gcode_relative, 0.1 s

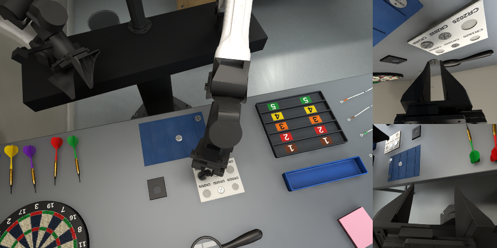R 256 -219 113, 70 28 -66, -16 -83 -53, 75. L 562 43 54, 57 -39 -73, 60 80 4, 19. Camera 665 -48 631, -39 13 -91, 32 95 0

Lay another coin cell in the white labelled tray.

T2 G91 G1 X6.5 Y14.4 Z-3.4 A-1.3 B-1.5 C3.3 S17.8
